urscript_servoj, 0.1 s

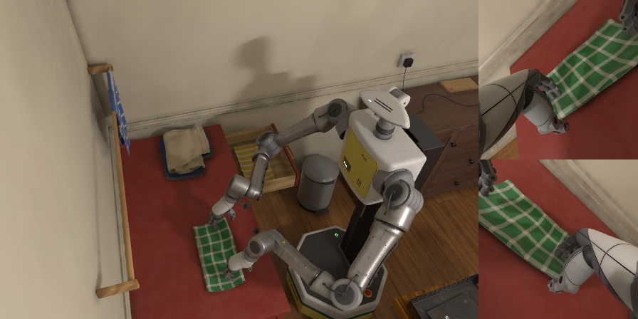R joints 41 29 -51 100 27 -83 56, 651 -101 849, -16 -1 -99, 98 10 -16, 59, tips 12 14 134, 25 88 135, 6 88 135, -11 89 131. L joints 44 39 -58 103 33 -77 60, 651 144 849, -15 2 -99, -98 11 15, 59, tips 12 -13 134, 25 -88 135, 6 -89 135, -11 -89 131. Torso joints 764. Base. Camera 867 840 2328, -19 -65 -74, -96 28 0
servoj([0.7107, 0.5106, -0.8900, 1.7433, 0.4780, -1.4502, 0.9715]) # right
rq_move(111) # right
set_thumb([0.012, 0.014, 0.134]) # right
set_index([0.025, 0.088, 0.135]) # right
set_middle([0.006, 0.088, 0.135]) # right
set_ring([-0.011, 0.089, 0.131]) # right
servoj([0.7622, 0.6798, -1.0065, 1.7951, 0.5743, -1.3381, 1.0433]) # left
rq_move(109) # left
set_thumb([0.012, -0.013, 0.134]) # left
set_index([0.025, -0.088, 0.135]) # left
set_middle([0.006, -0.089, 0.135]) # left
set_ring([-0.011, -0.089, 0.131]) # left
set_torso([0.764])
set_base([0.000, 0.000, 0.0000])

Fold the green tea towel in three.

servoj([0.6940, 0.5038, -0.9005, 1.7236, 0.4579, -1.4218, 0.9710]) # right
rq_move(110) # right
set_thumb([0.012, 0.013, 0.134]) # right
servoj([0.7451, 0.6696, -1.0160, 1.7747, 0.5516, -1.3149, 1.0424]) # left
rq_move(108) # left
